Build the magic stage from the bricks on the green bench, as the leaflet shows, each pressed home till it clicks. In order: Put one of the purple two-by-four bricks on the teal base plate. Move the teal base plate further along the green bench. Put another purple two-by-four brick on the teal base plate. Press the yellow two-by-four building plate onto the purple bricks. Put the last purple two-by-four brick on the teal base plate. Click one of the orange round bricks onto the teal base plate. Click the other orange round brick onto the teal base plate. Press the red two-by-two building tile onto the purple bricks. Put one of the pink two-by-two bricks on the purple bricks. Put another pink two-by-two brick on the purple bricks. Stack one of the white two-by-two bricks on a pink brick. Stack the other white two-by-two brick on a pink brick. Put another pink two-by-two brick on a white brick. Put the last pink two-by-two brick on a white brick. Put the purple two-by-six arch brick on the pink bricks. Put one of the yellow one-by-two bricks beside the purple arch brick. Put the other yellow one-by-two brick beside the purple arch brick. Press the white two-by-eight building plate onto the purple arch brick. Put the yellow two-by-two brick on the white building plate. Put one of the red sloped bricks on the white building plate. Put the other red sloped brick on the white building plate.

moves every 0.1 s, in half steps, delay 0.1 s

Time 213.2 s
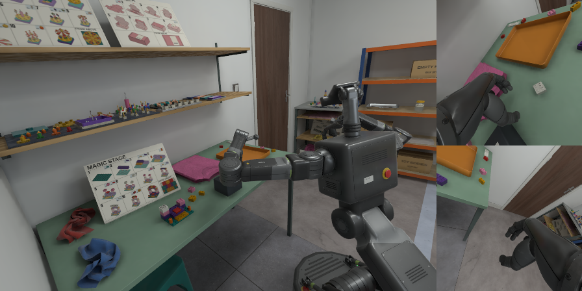C519 R674627583500600500465500594044t515517625i524576625m506576625r490540566l479539560e750615540 L519634546500600500529500404053t515487624i524420625m506419626r490460566l479461559e502598446

L569546559500510500500
L546554540500510500500e504512544
L525552519502508500500
L508540506
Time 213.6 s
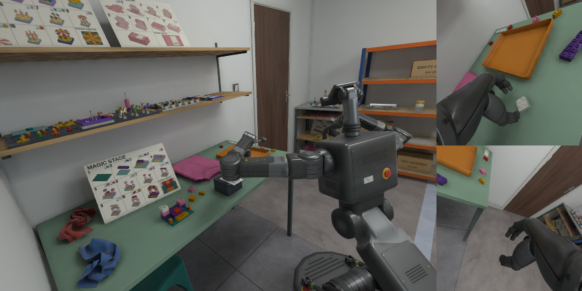C519 R674627583500600500465500594044t515517625i524576625m506576625r490540566l479539560e750615540 L531643557500600499522499402053t515487624i524420625m506419626r490460566l479461559e503601461

L504530500
L500516498
hold
hold
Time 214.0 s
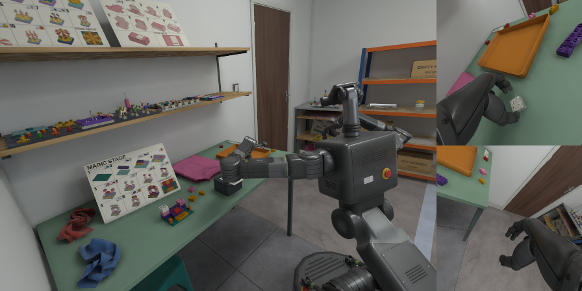C519 R674627583500600500465500594044t515517625i524576625m506576625r490540566l479539560e750615540 L531649557500600500521500402053t515487624i524420625m506419626r490460566l479461559e503603461

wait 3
L500498496
hold
hold
L500498498
hold
hold
L500508496t500495500i500505500m501506500
